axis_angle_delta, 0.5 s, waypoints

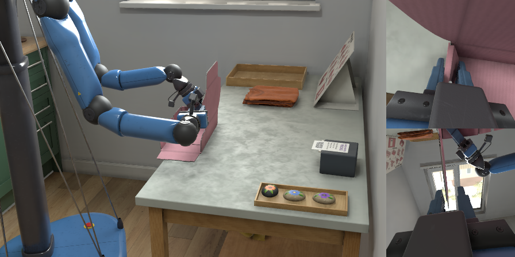R 532 -253 926, 33 94 -2, -94 33 -8, 27. L 617 29 801, 60 -20 -78, -39 -92 -7, 25. Base. Camera 269 -1942 1530, 13 92 -37, 99 -15 -3

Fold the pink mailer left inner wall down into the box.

right position: 0.2 0.0 -0.1; rotation: -0.04 0.33 0.94 0.4
left position: 0.0 0.4 -2.6; rotation: 0.97 -0.19 0.12 5.0; gripper: 1.8
base: 0.0 0.1 0.0
